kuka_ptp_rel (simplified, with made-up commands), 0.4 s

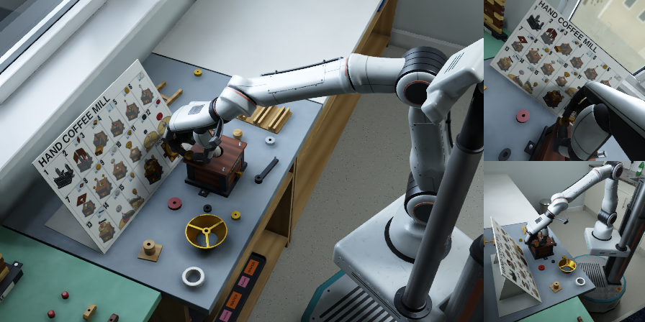R joints -34 8 109 -19 29 9, 569 351 95, 3 2 -100, 89 45 4, 8, tips 25 45 154, 26 85 156, 9 64 89, -14 60 79, -31 60 72. Torso joints 346. Base. Camera -440 980 1389, 52 -42 -74, -63 -78 -1

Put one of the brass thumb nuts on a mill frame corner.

PTP_REL {A1 -0.02, A2 0.30, A3 0.11, A4 -0.10, A5 -0.45, A6 0.36}
GRIP(0.0)
SET_thumb({thumb_x -0.3, thumb_y -2.9, thumb_z 1.3})
SET_index({index_x -0.9, index_y 3.9, index_z 1.8})
SET_middle({middle_x 0.0, middle_y -0.1, middle_z 0.6})
SET_ring({ring_x 0.2, ring_y -0.3, ring_z 1.4})
SET_little({little_x -0.3, little_y 0.0, little_z 0.4})
